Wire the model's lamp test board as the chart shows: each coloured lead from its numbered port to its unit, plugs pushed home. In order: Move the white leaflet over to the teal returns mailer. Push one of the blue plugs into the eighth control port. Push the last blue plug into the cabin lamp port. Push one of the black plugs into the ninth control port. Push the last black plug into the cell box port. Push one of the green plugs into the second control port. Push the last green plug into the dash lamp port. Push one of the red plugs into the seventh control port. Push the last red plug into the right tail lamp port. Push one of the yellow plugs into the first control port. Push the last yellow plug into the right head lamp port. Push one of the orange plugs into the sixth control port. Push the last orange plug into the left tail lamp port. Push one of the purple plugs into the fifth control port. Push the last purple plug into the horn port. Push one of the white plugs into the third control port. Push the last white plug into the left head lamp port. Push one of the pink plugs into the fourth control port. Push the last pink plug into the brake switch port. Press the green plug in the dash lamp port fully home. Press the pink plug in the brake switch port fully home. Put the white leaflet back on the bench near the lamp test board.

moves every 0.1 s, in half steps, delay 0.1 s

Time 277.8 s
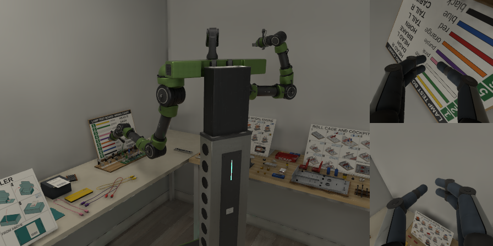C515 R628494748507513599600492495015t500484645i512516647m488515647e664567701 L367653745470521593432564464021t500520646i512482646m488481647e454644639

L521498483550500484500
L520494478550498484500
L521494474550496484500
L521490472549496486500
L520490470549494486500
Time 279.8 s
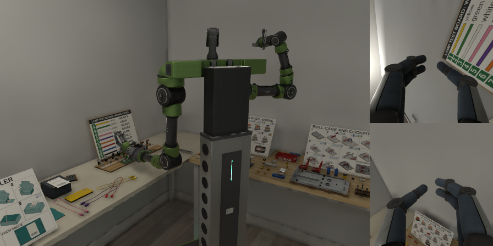C515 R628494748507513599600492495015t500484645i512516647m488515647e664567702 L379644710437434541457573552021t500520646i512482646m488481647e478652616

L514506421544474482500
L516508420542474482500
L516512420542474482500
L519514418540474481500
L522518421540474481500
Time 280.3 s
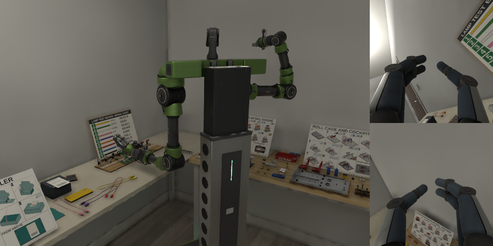C515 R628494748507513599600492494015t500484645i512516647m488515647e664567702 L382646694425435510455562564021t500520646i512482646m488481647e482652611

L524522420540474481500
L528524422538472479500
L530528423538472479500
L533532426537472476500
L537534429537472476500
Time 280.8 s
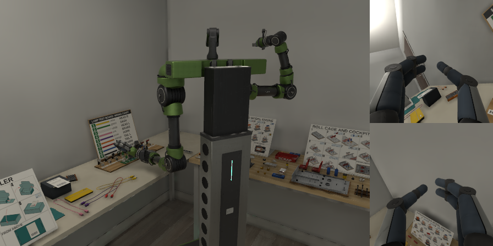C515 R628494748507513599600492494015t500484645i512516647m488515647e664567702 L387650678417447480450551571021t500520646i512482646m488481647e485651606

L539536434535472474500
L545540435535472474500
L550542440534472471500
L554544443534472471500
L559546447533474469500
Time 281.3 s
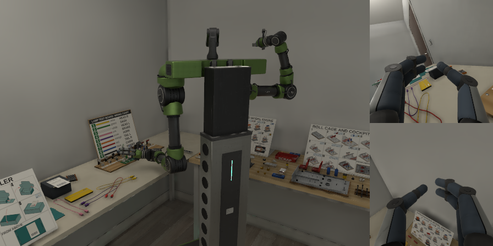C515 R628494748507513599600492494015t500484645i512516647m488515647e664567702 L396658665416470455446543572021t500520646i512482646m488481647e486651601

L564546450531474469500
L571546454529474466500
L577544458528474464500
L584544461526474461500
L585540466524476463500
